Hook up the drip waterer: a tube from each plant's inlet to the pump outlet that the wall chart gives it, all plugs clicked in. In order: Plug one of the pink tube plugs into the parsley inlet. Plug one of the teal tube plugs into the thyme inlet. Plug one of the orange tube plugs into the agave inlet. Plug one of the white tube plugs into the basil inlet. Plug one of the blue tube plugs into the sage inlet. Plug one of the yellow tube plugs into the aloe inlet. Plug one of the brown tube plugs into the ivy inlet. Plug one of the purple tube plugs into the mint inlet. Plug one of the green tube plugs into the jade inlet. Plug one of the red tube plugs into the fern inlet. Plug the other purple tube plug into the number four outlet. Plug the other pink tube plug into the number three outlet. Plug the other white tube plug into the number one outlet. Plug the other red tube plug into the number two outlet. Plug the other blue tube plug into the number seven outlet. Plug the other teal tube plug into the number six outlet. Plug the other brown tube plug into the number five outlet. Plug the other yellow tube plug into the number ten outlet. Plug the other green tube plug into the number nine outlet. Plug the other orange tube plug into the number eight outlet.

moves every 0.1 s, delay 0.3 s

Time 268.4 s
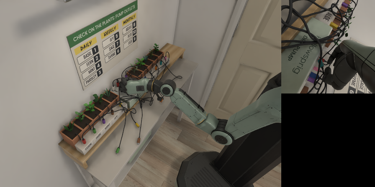C546 R480673443447521582416498446003t522540628i524572631m508552590r487548579e602690371

hold
Rt500504500
Rt500504499i500498499
R499501501t501503498i501495498m500500499
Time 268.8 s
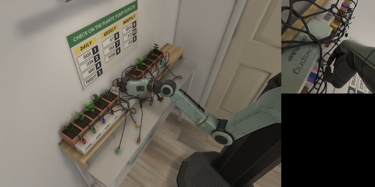C546 R480673442447521582416498446000t522545629i525566631m508552590r487548579e603690370

R499502501t501506496i501492496m500500496r500500496
R500503501t500501499i500497499
R500505500i500498499m500500496
R500506500i500499499m500500496r500501497
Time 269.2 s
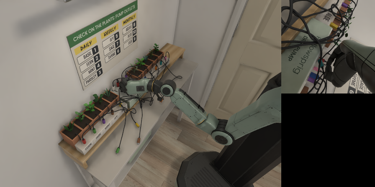C546 R480674443447521582416498446000t522548629i525563631m508552589r487548579e602690370

R500506500
R500506500t501504498i501496498r500501498
R500504500t502510495i502490494m500500499r500501499
Rt502512493i502488492m500500497r500501498
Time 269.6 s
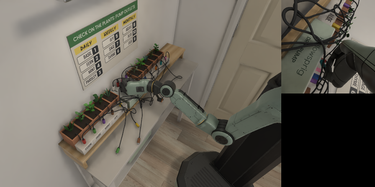C546 R480676443447521582416498446000t522547629i525562631m508553584r487548575e603690370

Rt502513493i502487492m500500496r500501497
Rt502515492i502486491r500501497
Rt503516491i502485490m500501497r500501497
hold
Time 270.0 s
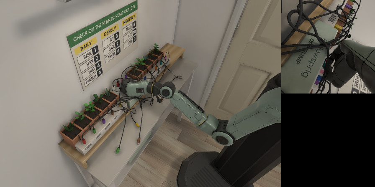C546 R480677443447521582416498446000t522548628i526562631m508553581r487550572e603690370

Rt504517490i503483488m500501498r500501498
hold
hold
hold
